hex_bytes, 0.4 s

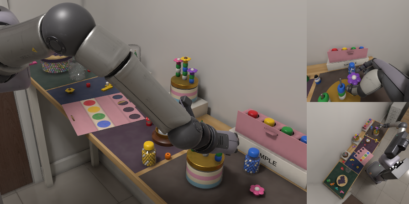R 171 479 675, 5 72 69, 100 0 -7, 27, tips 13 13 104, 12 67 105, 6 38 54, -8 36 48. Base. Camera 609, 0 47 88, 100 -1 0

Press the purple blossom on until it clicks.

8257FF7CB800800800A488008008008008008008008038348017F783A800800800
